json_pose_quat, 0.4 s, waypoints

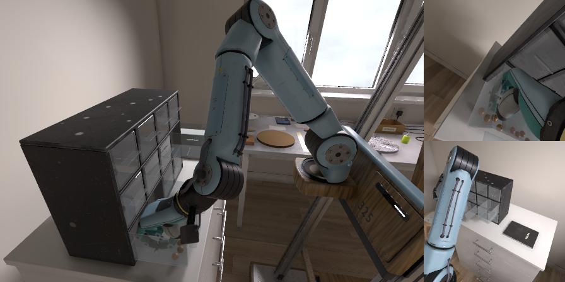R 668 282 29, 10 0 -100, 100 0 10, 0, tips 18 36 107, 19 54 108, 6 43 68, -10 41 61, -21 40 55. Camera 502 586 463, 13 -88 -45, -99 -15 1
{"arm": {"position": [0.668, 0.282, 0.029], "rotation": [0.035, 0.707, 0.705, 0.035], "gripper": 0.000, "thumb": [0.018, 0.036, 0.107], "index": [0.019, 0.054, 0.108], "middle": [0.006, 0.043, 0.068], "ring": [-0.010, 0.041, 0.061], "little": [-0.021, 0.040, 0.055]}}

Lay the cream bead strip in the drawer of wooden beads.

{"arm": {"position": [0.672, 0.282, 0.017], "thumb": [0.018, 0.038, 0.105], "index": [0.019, 0.052, 0.107], "middle": [0.006, 0.043, 0.069], "ring": [-0.010, 0.041, 0.060]}}
